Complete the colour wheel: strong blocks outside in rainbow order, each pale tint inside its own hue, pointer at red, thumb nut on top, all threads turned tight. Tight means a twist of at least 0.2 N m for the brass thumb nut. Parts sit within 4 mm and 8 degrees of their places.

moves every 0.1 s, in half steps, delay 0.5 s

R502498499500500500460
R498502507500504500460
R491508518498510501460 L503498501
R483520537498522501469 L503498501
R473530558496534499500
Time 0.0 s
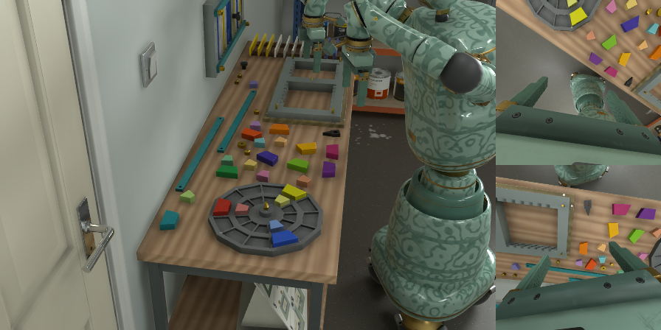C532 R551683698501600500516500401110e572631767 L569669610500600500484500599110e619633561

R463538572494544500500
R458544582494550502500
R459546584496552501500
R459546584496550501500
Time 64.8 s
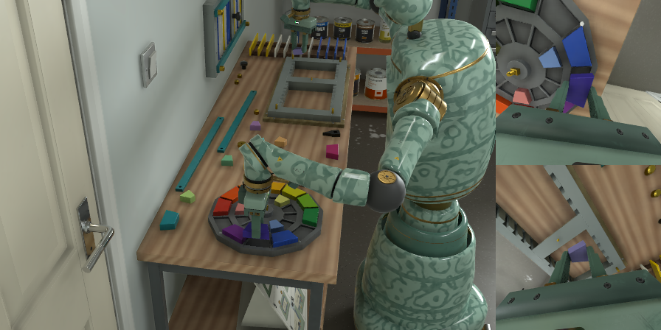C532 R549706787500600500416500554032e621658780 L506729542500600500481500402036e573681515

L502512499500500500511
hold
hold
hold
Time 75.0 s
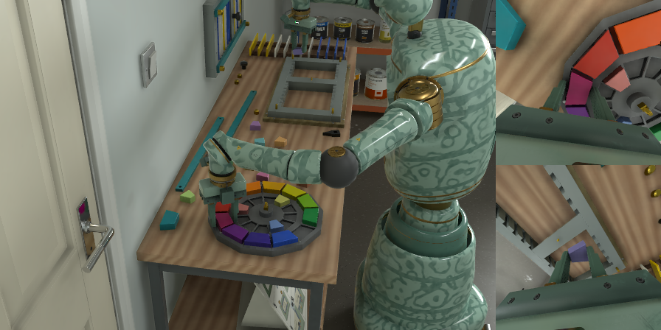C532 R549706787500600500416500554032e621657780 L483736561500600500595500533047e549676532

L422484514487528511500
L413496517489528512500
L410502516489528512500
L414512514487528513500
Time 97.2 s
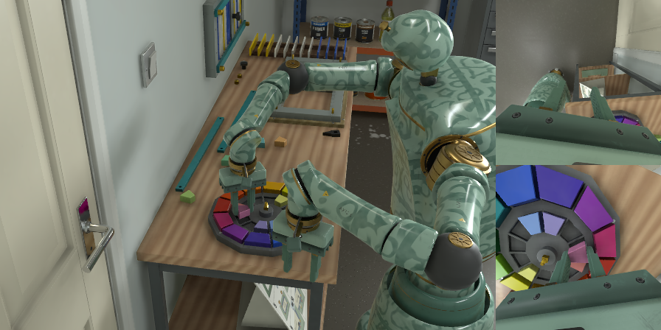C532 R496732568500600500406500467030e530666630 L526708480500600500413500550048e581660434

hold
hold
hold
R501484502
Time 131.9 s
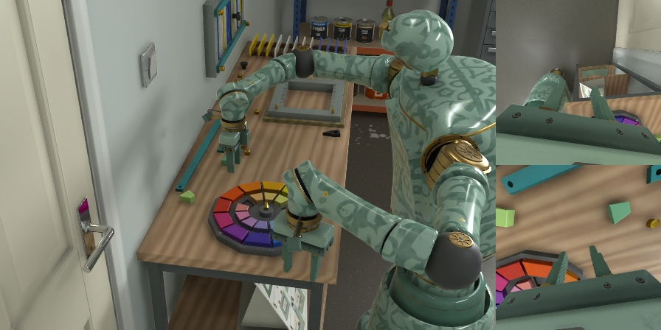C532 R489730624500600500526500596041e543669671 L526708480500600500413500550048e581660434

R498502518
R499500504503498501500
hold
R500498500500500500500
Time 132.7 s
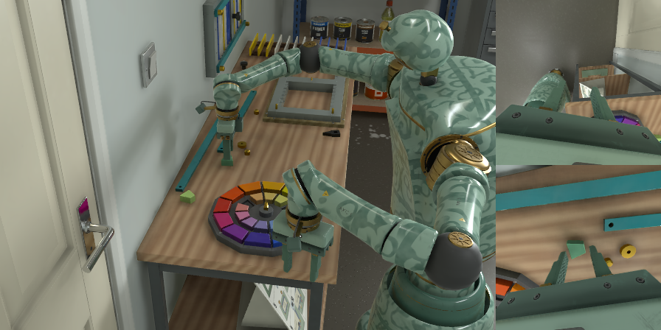C532 R485733644500600500511500599041e548670678 L526708480500600500413500550048e581660434

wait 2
R501510497
R501522496500498500500
R501526496
R501520497
R502510499
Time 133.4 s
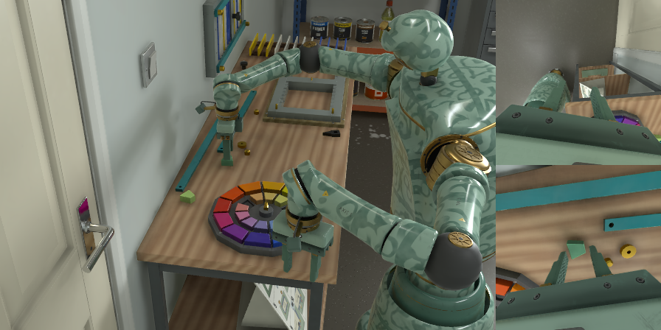C532 R485733644500600500511500599041e548670678 L526708480500600500413500550048e581660434

R502502499500500500477
hold
hold
hold
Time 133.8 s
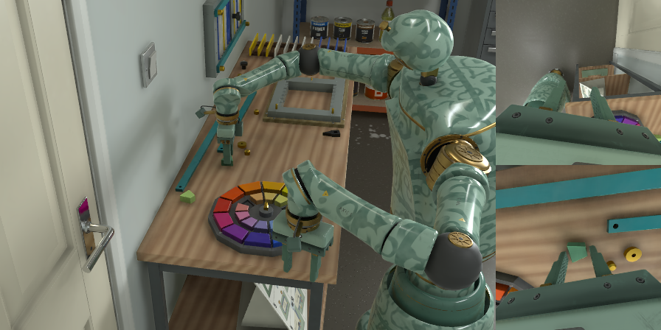C532 R485738643500600500511500599041e547672677 L526708480500600500413500550048e581660434

hold
hold
R501496502
R501482502
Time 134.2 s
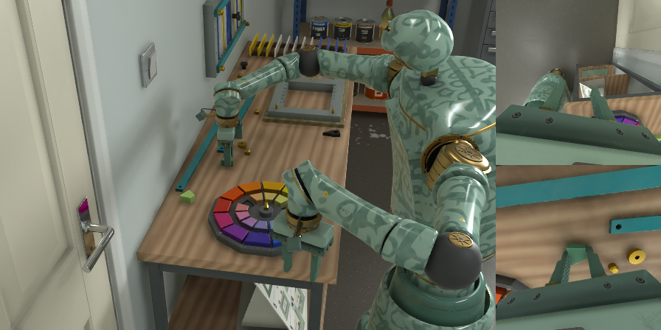C532 R485739643500600500511500599030e547672677 L526708480500600500413500550048e581660434

R503466497500498500500
R511450482500490500500
R518442466500480500500
R532454445500468500500
R544472424499458498500
R549488414499450498500
R552496409499448498500
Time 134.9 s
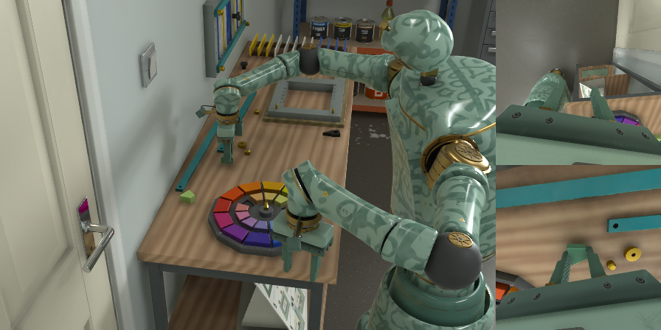C532 R485734643500600500509500600030e548669678 L526708480500600500413500550048e581660434

R552498409500448500500
R552498409498448501500
R554498410497448499500
R554498410499448498500
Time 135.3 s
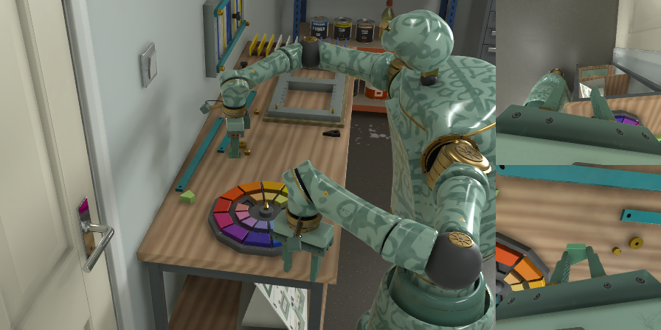C532 R493725629500600501482499598030e546665676 L526708480500600500413500550048e581660434

R552500409500448500500
R552502409498448501500
R553506408497448499500
R554508410499448498500
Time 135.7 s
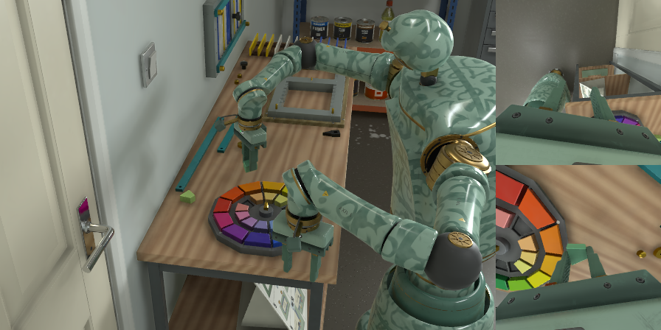C532 R504725610500600501446499584030e541664669 L526708480500600500413500550048e581660434

R550508416500452500500
R544506424498456501500e483510436
R534504444498468501500
R521504468500480500500
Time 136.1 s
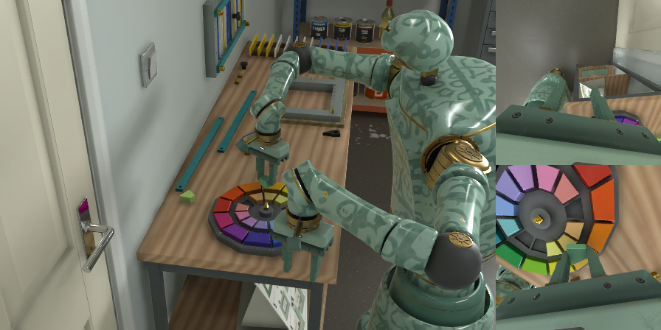C532 R515726590500600501417499556030e535663656 L526708480500600500413500550048e581660434

R510502486
R503500495
R500498500498500501500
hold
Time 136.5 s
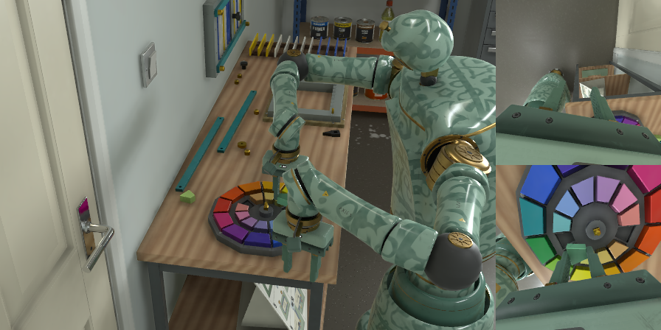C532 R525728573500600501403499524030e531665642 L526708480500600500413500550048e581660434

hold
hold
R501512504
R502524506
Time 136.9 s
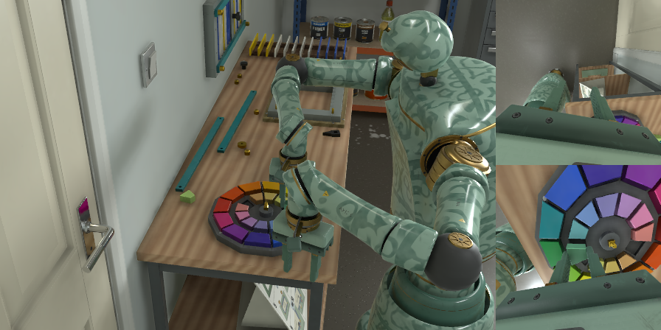C532 R527728570500600501402499518030e531665641 L526708480500600500413500550048e581660434

R501528504
R501528502
R502524499
R502518499500500500511
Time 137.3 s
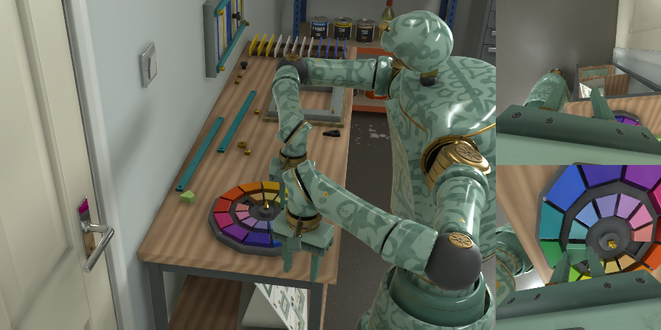C532 R527729570499600501402499518030e531665641 L526708480500600500413500550048e581660434

hold
hold
hold
hold
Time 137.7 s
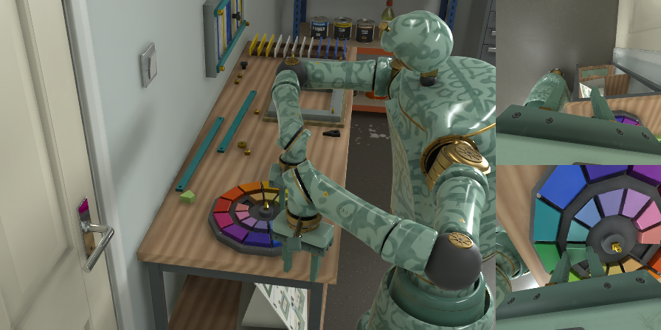C532 R527735571500600501402499518030e531669641 L526708480500600500413500550048e581660434

hold
R501486502
R502472506498502501500
R506462519498508501500
R510464537500516500500
R517476557499522498500
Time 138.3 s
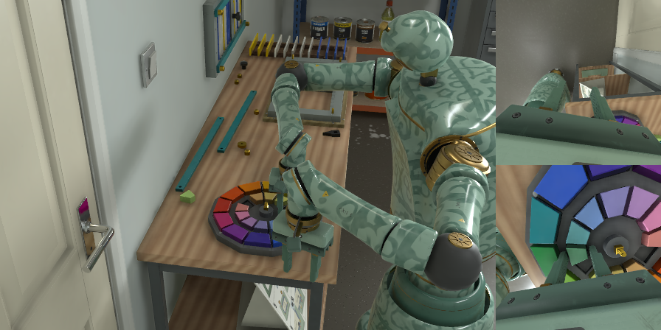C532 R527737570500600501402499518041e531670641 L526708480500600500413500550048e581660434

R523492575499524498500
R526500584502524499500
R527500586502524499500
R528502588500524500500
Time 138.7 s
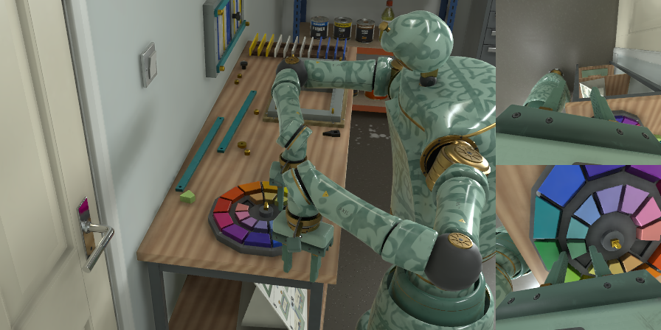C532 R528731573499600500403499522041e532666646 L526708480500600500413500550048e581660434

R529508587500524500500
R527516581502524499500
R522522573502524499500
R518520553502520499500
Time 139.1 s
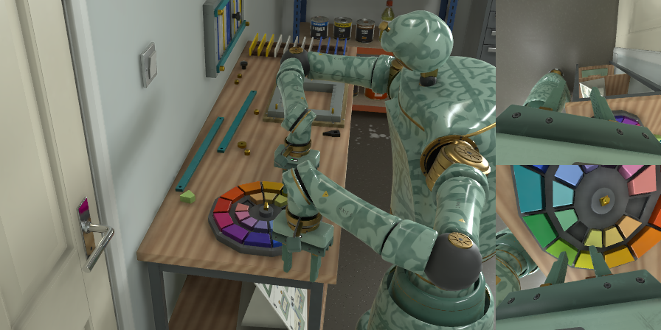C532 R533729589500600500408500539041e538666663 L526708480500600500413500550048e581660434

R511514532501514497500
R505506515500508500500
hold
hold
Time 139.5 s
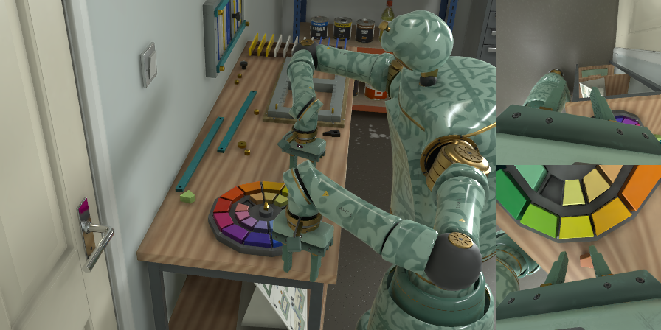C532 R539731607500600500417500556041e549668680 L526708480500600500413500550048e581660434

R500500500
hold
hold
hold
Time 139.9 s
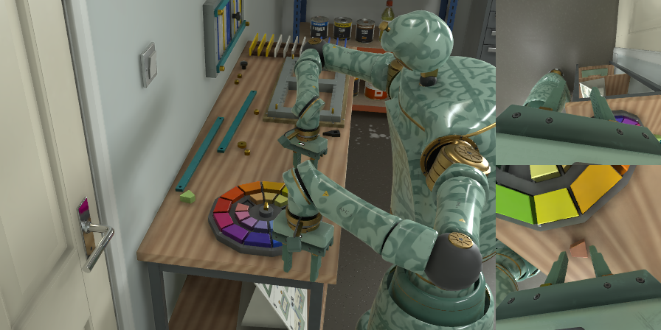C532 R541734614500600499422500563041e553669684 L526708480500600500413500550048e581660434

R503510501502500499500
R503522503504498499500
R503524501
R500518500
R500510500
hold
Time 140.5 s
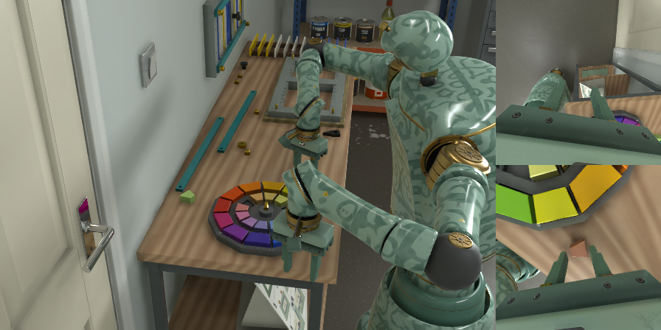C532 R541734614500600500422500563041e553670684 L526708480500600500413500550048e581660434

hold
R503500501500500500477
hold
hold
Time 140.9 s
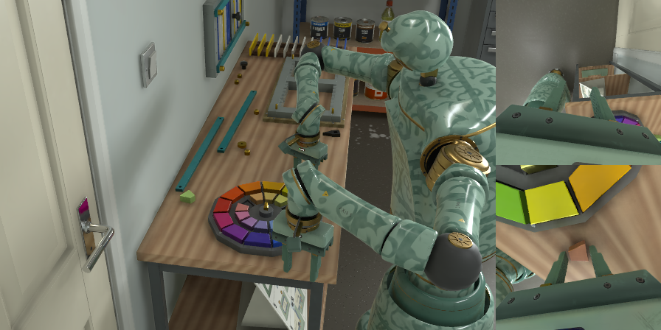C532 R541739614500600501422500562041e552672683 L526708480500600500413500550048e581660434

R500498500
R500496500
R500484500
R497466497
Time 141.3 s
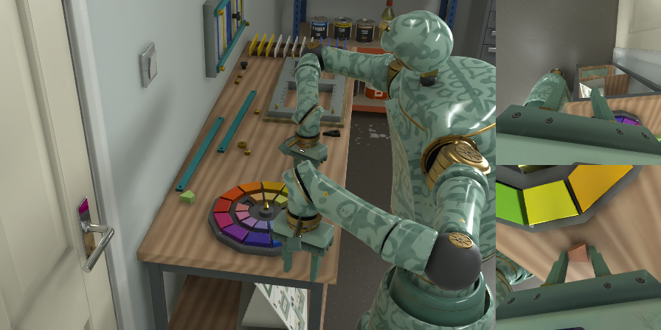C532 R541739614500600501422499562030e552672683 L526708480500600500413500550048e581660434

R485448488
R469440477500502500500
R447452461
R430472448
R421490440500502500500
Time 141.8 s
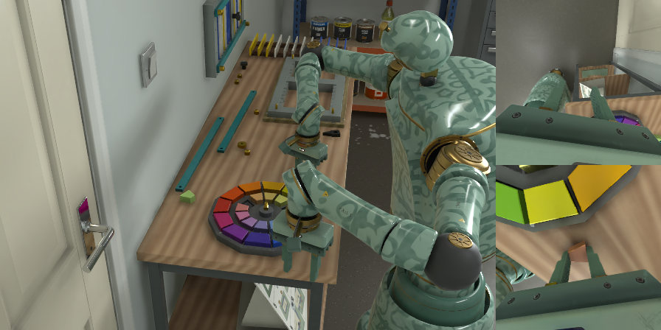C532 R541737614500600501422499562030e552670683 L526708480500600500413500550048e581660434

R418498437
R418502437
R418506437499502503500
R421512442
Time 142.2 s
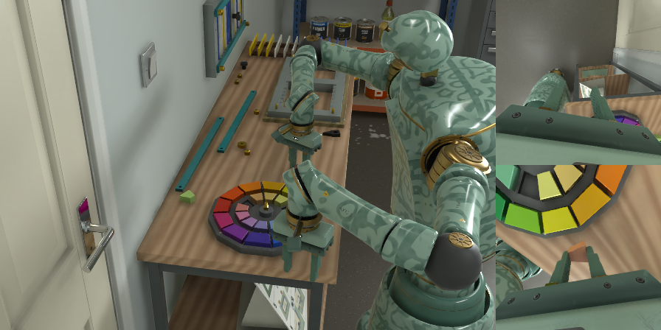C532 R532726607501600501422500563030e545664675 L526708480500600500413500550048e581660434

R430514448
R449512462
R469510477499502503500
R484506491
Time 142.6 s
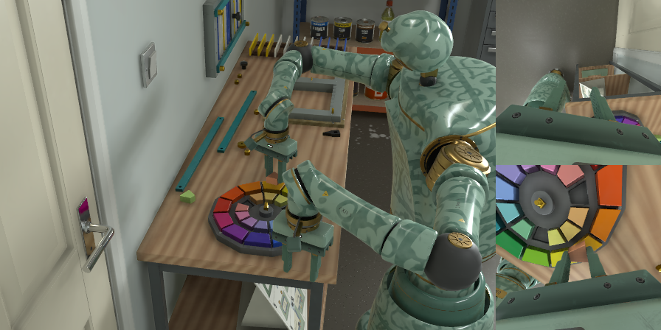C532 R514726594501600501423500564030e536664659 L526708480500600500413500550048e581660434

R495502497
hold
hold
hold
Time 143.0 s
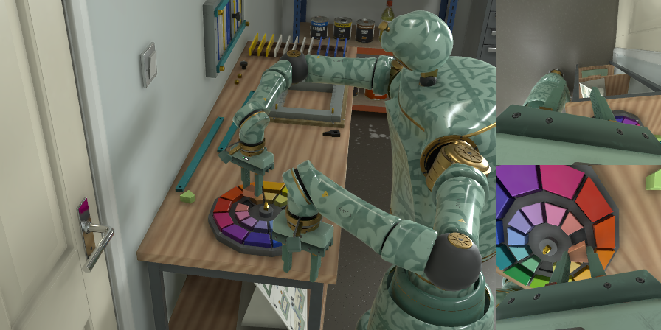C532 R501728584501600501424500565030e532666647 L526708480500600500413500550048e581660434

R501510502502498499500
R501520502
R500524500
R502524499
R502520499
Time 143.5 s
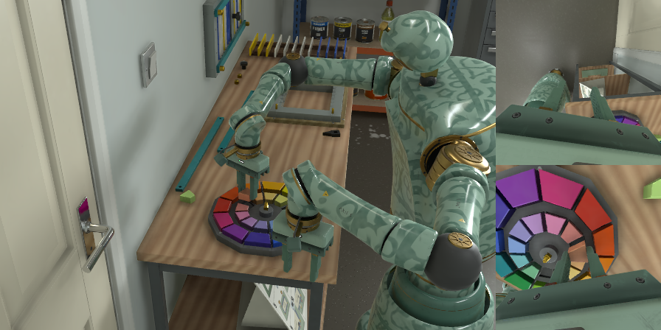C532 R499729583500600501424500565030e532666647 L526708480500600500413500550048e581660434

R503516501500500500511
R501510502
hold
hold
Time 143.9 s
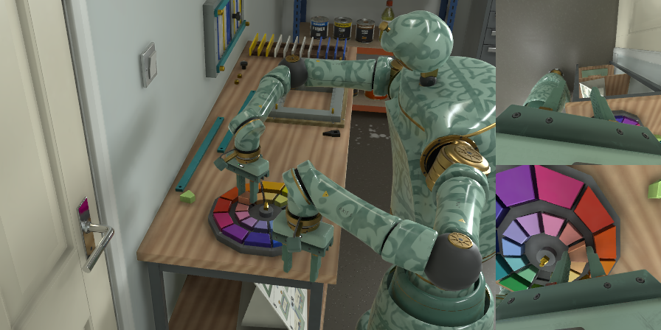C532 R499733583501600501423499564030e532669646 L526708480500600500413500550048e581660434

hold
hold
R500482500
R494466502
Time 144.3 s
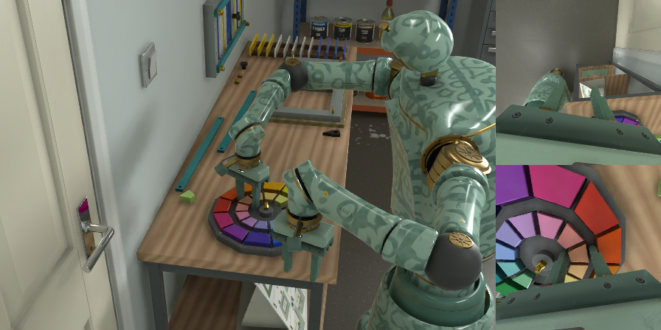C532 R499736583501600502423500564041e532670646 L526708480500600500413500550048e581660434

R477458506495500504500
R456458513491500510500
R431472521487498511500
R412488528485498511500
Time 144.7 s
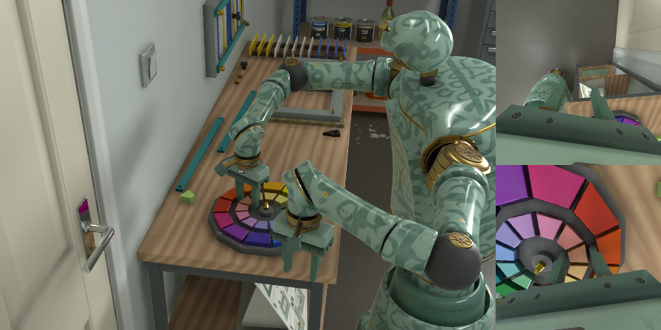C532 R499735583501600501423499564041e532670646 L526708480500600500413500550048e581660434

R401500531486500513500
R399504532486500513500
R405512530486500513500
R414522527486500513500
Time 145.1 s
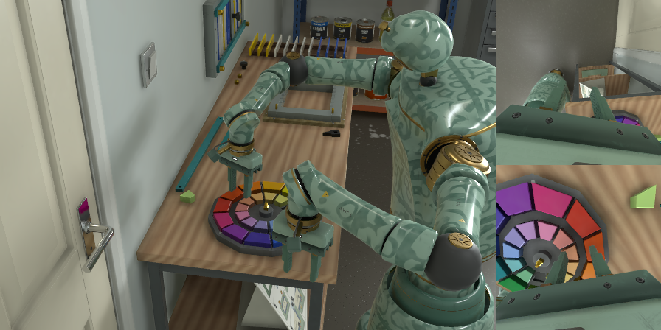C532 R490727586495600495423499564041e532666648 L526708480500600500413500550048e581660434

R437522521489498512500
R462518513492498509500
R482510504496500506500
R494504500
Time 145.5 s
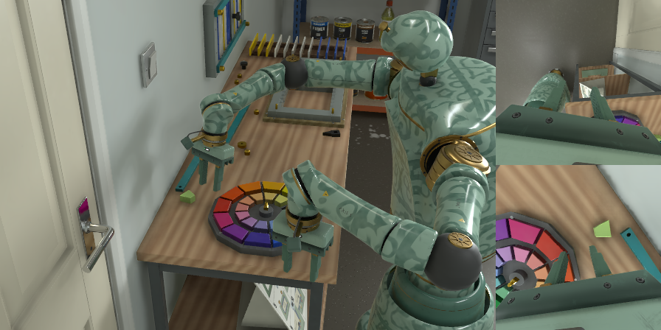C532 R468727592487598484423500564041e532670646 L526708480500600500413500550048e581660434

R498498501499500503500
hold
hold
R502500499
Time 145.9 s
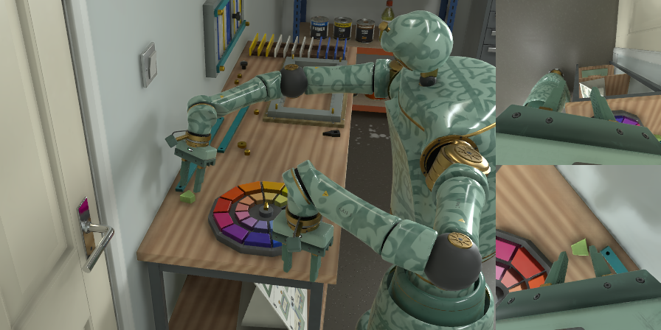C532 R458731595481596477422500563041e532674643 L526708480500600500413500550048e581660434

hold
hold
R502514499
R501528497
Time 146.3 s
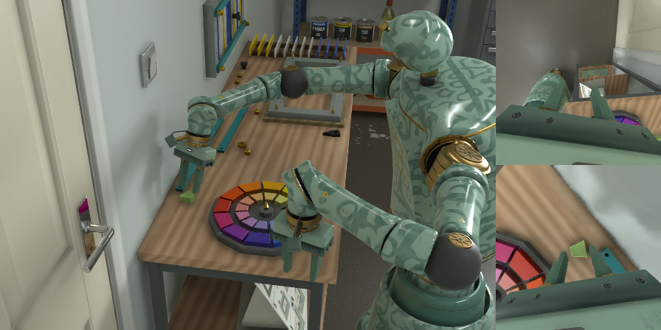C532 R458731595480595477422499563041e532674644 L526708480500600500413500550048e581660434

R501530497
R502524499
R502512499498500501500
R502502499498500501477
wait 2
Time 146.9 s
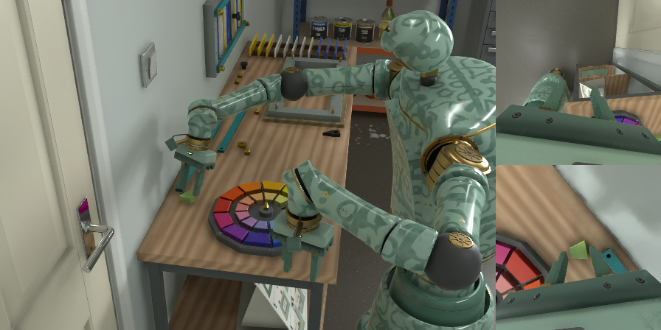C532 R458735595480595477422499563041e532677643 L526708480500600500413500550048e581660434

hold
hold
hold
R500496500
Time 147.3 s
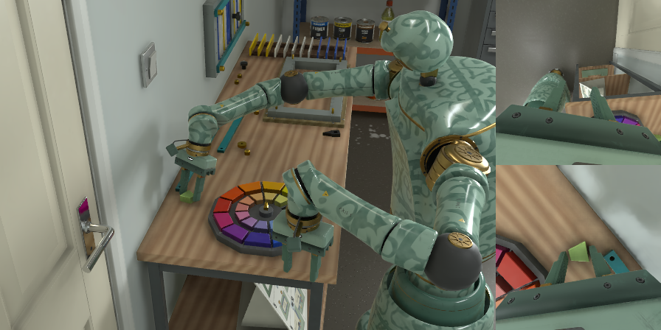C532 R458738595480595476422500563030e532678643 L526708480500600500413500550048e581660434

R500484500
R502466499
R508444499500506500500
R516432497500516500500
R533442491499532498500
R550460485499548498500
R566478482500560500500e513492538
